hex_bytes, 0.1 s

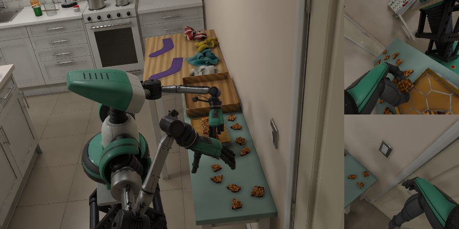R 29 808 919, 3 100 0, 98 -3 17, 96, tips 15 -12 123, 21 106 124, 4 106 125, -13 107 122, -28 104 102. L 70 1159 1542, 1 100 -3, 14 2 99, 38, tips 15 -18 125, 24 -70 125, 7 -73 125, -10 -41 62, -21 -39 56. Base. Camera 1229, -7 54 84, 99 12 0

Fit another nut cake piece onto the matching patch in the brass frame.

8008008008008008000008008008008008008008008008008008008008008008008B291C8018078007E7C16800800800800800800800800800800800800800800800800800800
